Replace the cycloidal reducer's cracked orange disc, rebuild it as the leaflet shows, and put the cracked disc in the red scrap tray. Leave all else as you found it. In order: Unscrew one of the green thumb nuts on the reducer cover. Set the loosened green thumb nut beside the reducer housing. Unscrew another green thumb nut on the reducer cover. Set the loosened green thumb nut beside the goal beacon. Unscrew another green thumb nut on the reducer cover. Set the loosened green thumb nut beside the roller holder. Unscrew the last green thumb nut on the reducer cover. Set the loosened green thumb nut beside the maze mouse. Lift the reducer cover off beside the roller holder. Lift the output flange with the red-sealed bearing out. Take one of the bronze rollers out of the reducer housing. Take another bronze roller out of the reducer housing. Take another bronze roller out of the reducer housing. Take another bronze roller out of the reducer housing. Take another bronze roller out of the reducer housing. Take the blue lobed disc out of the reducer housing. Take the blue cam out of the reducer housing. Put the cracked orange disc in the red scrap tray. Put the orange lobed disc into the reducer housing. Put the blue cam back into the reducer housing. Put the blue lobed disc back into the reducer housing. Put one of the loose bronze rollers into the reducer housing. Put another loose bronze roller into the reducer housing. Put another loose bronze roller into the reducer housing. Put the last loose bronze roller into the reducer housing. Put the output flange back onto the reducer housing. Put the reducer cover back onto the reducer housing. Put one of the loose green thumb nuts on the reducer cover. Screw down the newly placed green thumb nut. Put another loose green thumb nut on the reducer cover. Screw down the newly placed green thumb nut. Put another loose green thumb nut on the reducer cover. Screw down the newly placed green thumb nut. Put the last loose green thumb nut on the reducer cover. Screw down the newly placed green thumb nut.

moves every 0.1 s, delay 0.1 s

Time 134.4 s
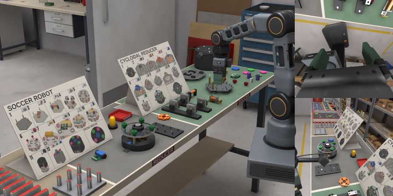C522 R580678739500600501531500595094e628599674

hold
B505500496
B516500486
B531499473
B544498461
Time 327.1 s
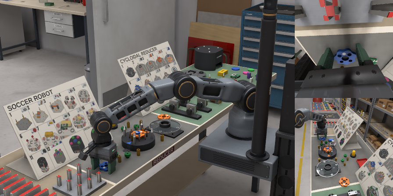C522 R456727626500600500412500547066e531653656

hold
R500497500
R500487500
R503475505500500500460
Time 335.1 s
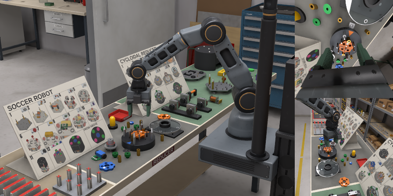C522 R489699689500600500597500474067e563607686

R503527491500522500500
R501523497
R501514500
hold
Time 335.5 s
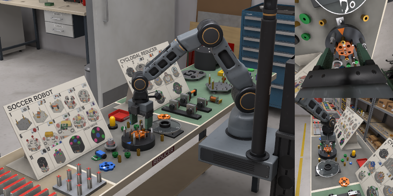C522 R490709684500600500580500441067e559609684

R500500500
hold
hold
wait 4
R500506500500501500500
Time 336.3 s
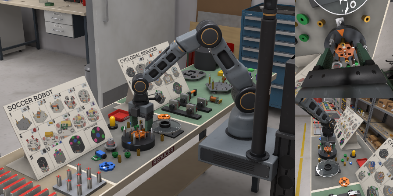C522 R490711684500600500581500441067e559610684

R500512500
R500516500
R500515500
R500509501
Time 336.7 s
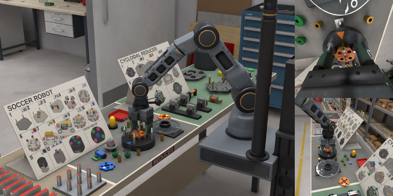C522 R490716684500600500580500440067e556611684

R500503501500500500488
hold
hold
hold
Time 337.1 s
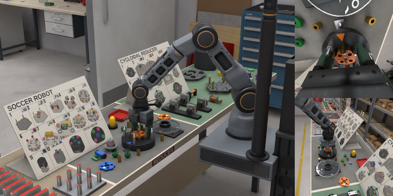C522 R490717684500600500580500440067e555612685

hold
hold
R500498500
R500490500
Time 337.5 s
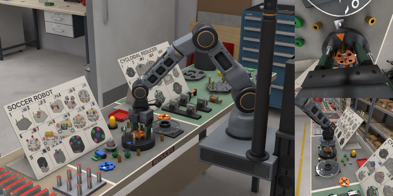C522 R490717684500600500580500440061e555612685

R500480500
R501475500
R500473501
R497470506501498499500
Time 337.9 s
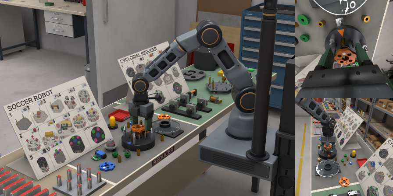C522 R491709684500600500580500440061e559609685

R494469515502494498500
R486477532504487497500
R480487549506482496500
R475495560507478496500
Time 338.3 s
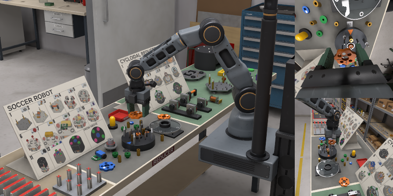C522 R486697694502600505588500452061e561608687

R474498563508476497500
R473500564509475498500
R472500563510476499500
R471500564510476500500
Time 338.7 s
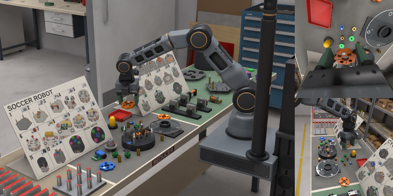C522 R475696722503598518599499486061e552615695

R472502563510476501500
R475511555508479502500
R480521544507483502500
R488528526505489501500
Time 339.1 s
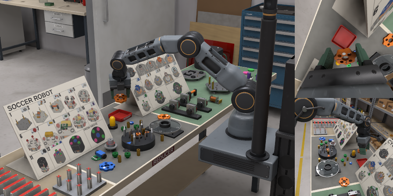C522 R464699747495595530598500518061e544625704

R494531511502495501500
R498529502
R500524500
R500514499
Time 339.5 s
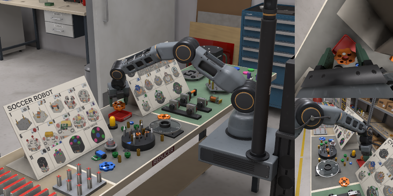C522 R461712752492594532597500525061e540632708

hold
hold
hold
R500500500
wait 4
R503505499500502500500
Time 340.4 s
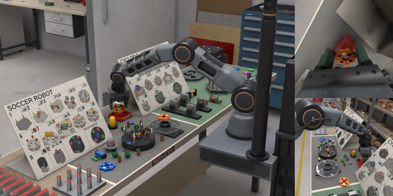C522 R461714752491594532597500525061e539634708

R505509498500504500500
R503512499500503500500
R501512500
R500513500
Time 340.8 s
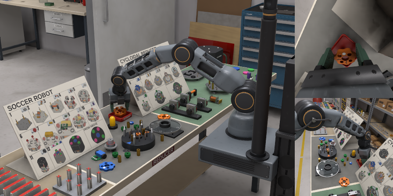C522 R463718751493594532598500522061e538634708

R500512500
R500507500
hold
hold
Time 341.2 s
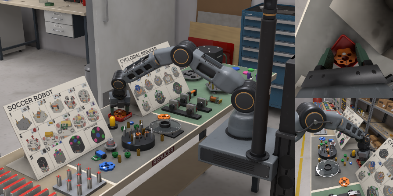C522 R463722751493594532598500522061e537636709

R500500500500500500510
R500500500500500500505
hold
hold
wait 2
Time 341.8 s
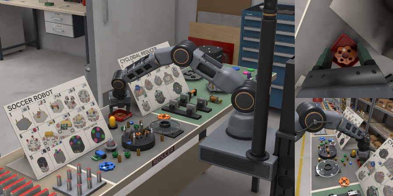C522 R463722751493594532598500522071e537636709

hold
hold
R500495500
R500483500
R501466500500501500500
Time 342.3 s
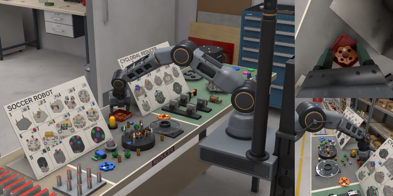C522 R463720751493594532598500522066e537636709

R502451500
R504445500500502500500
R506445500499504499500
R512459499498508499500
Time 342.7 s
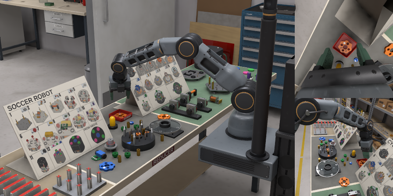C522 R464699751493594532598500519066e543628707

R520478499497512499500
R535492498494520500500
R552498497491530501500
R564503496490537502500
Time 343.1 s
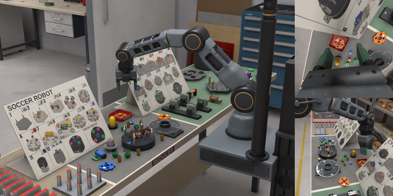C522 R476690750501597526600501495066e549620706

R568509495489540503500
R566519494489539504500
R561531495490537505500
R551543496493531505500
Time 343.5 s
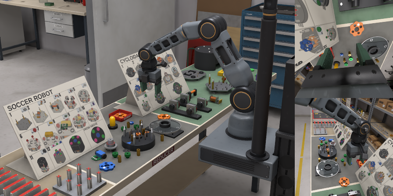C522 R504696748505600508581501441066e565609705

R540554497495524504500
R526552498497516503500
R513542499498508501500
R505526499499503500500
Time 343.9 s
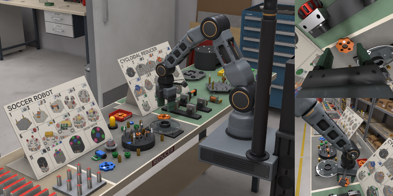C522 R519718747500600500557500418066e569609709

R501512500
R500502500
hold
hold
R500500500
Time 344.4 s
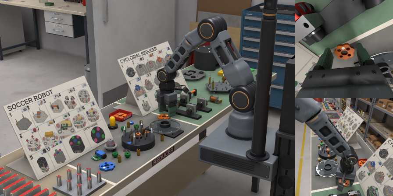C522 R520723747500600500556500417066e566611712

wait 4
R501503502
R502507503500499500500
R501511503
R501512501
R500507500
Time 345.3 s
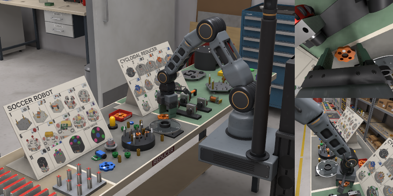C522 R521725748500600500557499418066e565612713

R500502500501500500489
R500500500
hold
hold
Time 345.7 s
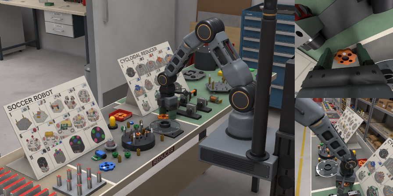C522 R521727748500600500557500418062e564613714

R500498500
R499487499
R497473495
R492461482499497500500
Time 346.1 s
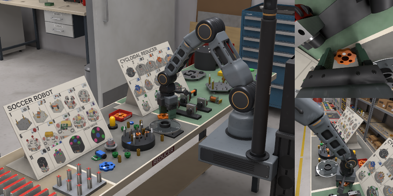C522 R520725748500600501557500418061e565612713

R485456467499495500500
R479460455500493500500
R475467447500492500500
R473475442499491500500
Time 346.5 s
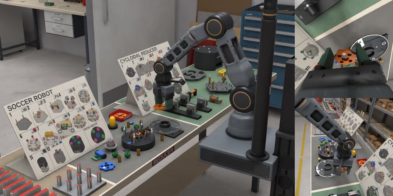C522 R514707735500600501563501422061e572605701

R471481440499491500500
R471487439500491500500
R471492438500491500500
R471499440499491500500
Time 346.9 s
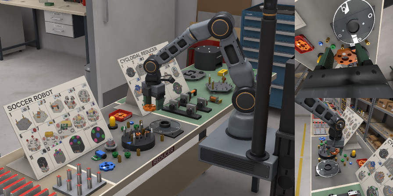C522 R502698709500600501572501431061e572603692

R473507445499492500500
R481520461499494500500
R489529477
R496530491499499501500
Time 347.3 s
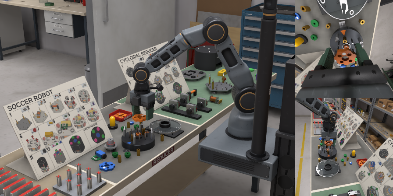C522 R492701686501600501580500440061e564607685

R499526498
R500515500
hold
hold
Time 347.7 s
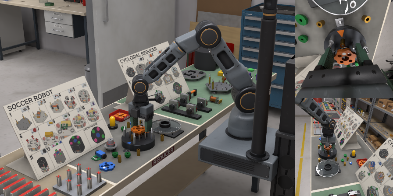C522 R490712684500600500580500441061e558610685

hold
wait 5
R500501501
hold
R500503500
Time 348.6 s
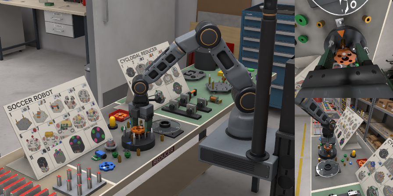C522 R490712684500600500580500441061e558610685

R500505500500499500500
R500504500
R500501500500500500500
hold
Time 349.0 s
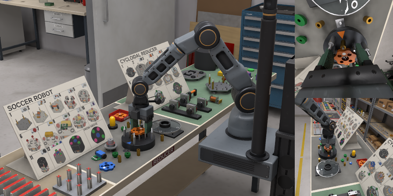C522 R491714684500600500581500441061e557611685

hold
R500500500
R500501500
R500505500
R500507500
R500505500
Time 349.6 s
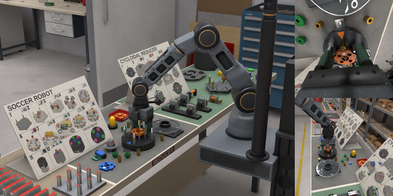C522 R490715684500600500581500441061e557611685

hold
hold
hold
R500503500
R500506500
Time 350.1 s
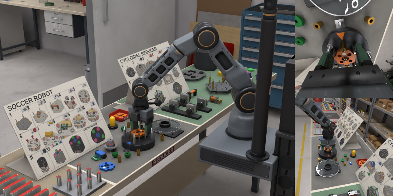C522 R490716684500600500581500441061e556612685

R500505500
hold
hold
hold
hold
R500501500500500500510
R500501500500500500506
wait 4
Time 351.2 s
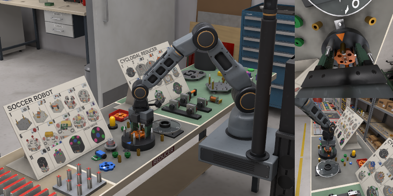C522 R490718684500600500581500441061e555612685

hold
hold
R500494500
R500485500
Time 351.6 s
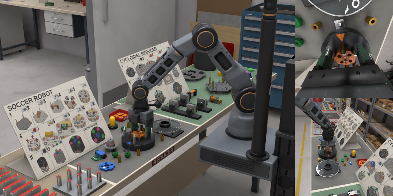C522 R490718684500600500581500441067e555612685

R500478500
R500476501
R499473502500497500500
R499471505500491500500
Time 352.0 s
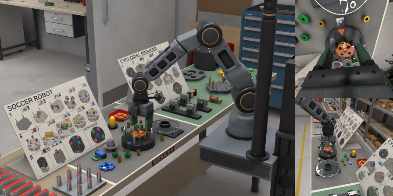C522 R490708684500600500581500442067e559609685

R497474511500477500460
R494482519500460499460
R492490525500448499460
R492497526499445500500
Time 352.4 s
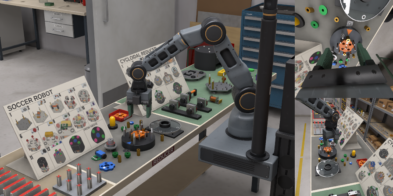C522 R489698691500600500598500483067e563607686

R493501526499445500460
R493503526500445500500
R492504526500444500500
R492505526500444500500
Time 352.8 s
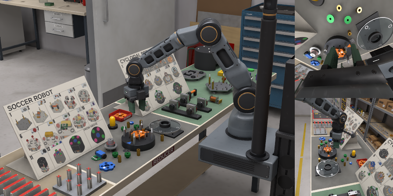C522 R485699702500600500579500561034e560609690

R492506526500444501500
R493508526499445500500
R493510526500445500500
R492512526500444500500
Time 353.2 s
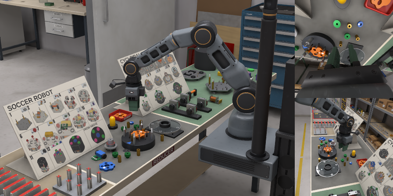C522 R482702714500600500507500600027e556612695

R493515526500444500500
R493519526500444500500
R493525523500451501500
R494531519500461501500
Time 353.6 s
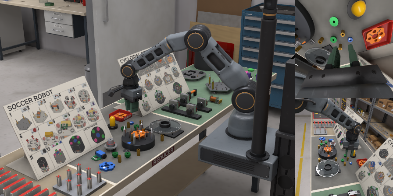C522 R479709725500600500431500572026e550618701

R497532511500474500500
R499528505500489500500
R500518501
R500508500
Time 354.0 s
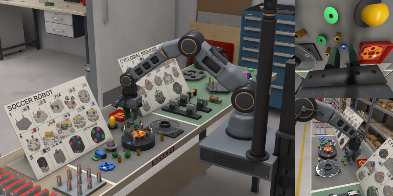C522 R478722729500600500412500547026e545625705

R500501499
hold
hold
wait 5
R500508500500499500500
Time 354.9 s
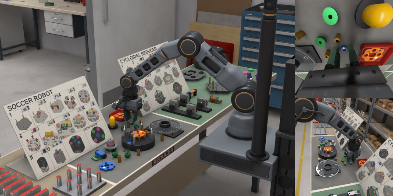C522 R478723729500600500412500548026e544626705

R500515501
R500512501
R500504500500500500490
hold
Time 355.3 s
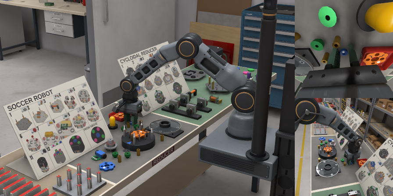C522 R477727729500600500412500547026e542628706

hold
hold
hold
hold
R500498500
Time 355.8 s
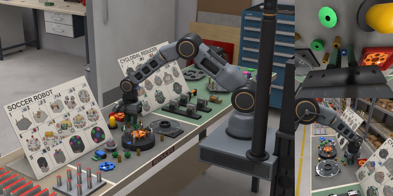C522 R478727729500600500412500547019e542628706

R500486499
R501472496
R503458484500501500500
R505450471500502500500
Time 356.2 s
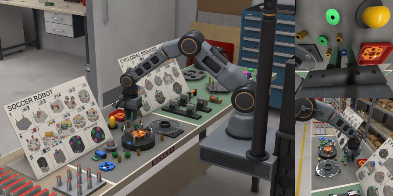C522 R478719728500600500412500547019e545625705

R508453456500504500500
R510463446500505499500
R511475437500505499500
R511486433499505500500
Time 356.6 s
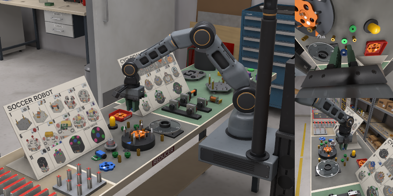C522 R481700707500600501415499552019e555613695

R511504436499505500500
R510519443500505499500
R507527462
R503528481499501500500
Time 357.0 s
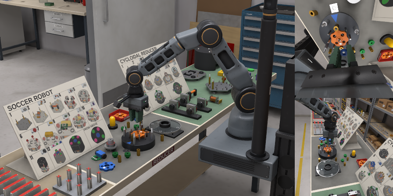C522 R486703681500600501419500558019e559610684

R501519495
hold
hold
hold
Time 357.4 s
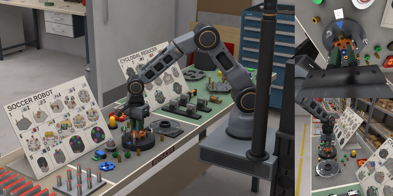C522 R486710679500600500419500559019e556611682

R500500500
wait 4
R500504500
R500508500
R500509499
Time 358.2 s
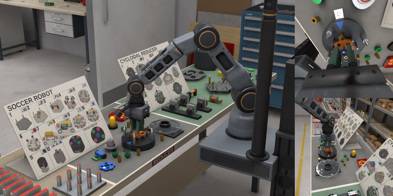C522 R486711679500600500419500558019e556612682

R500508499
R500505500
hold
hold
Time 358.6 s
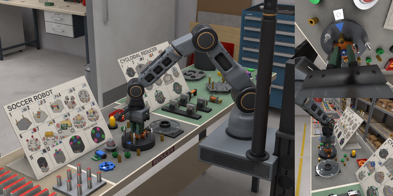C522 R486714678500600500419500558019e554613682

hold
R500503500
R500506500
R500505500
hold
